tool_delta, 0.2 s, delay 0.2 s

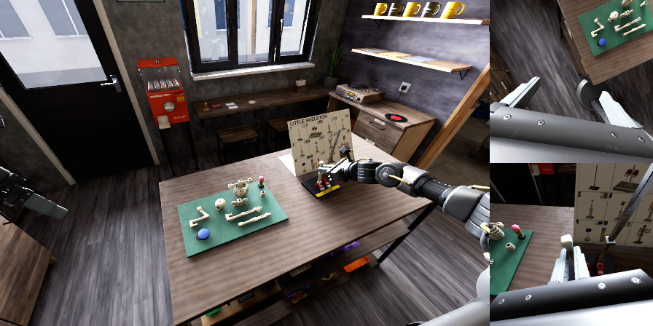R 344 558 647, -40 55 73, 80 -18 57, 11. L -394 288 229, 7 96 25, 97 0 -26, 110. Base. Camera 731, 0 63 78, 100 0 0

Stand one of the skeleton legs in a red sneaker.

R497538515496505524489 L500500500 B500500500
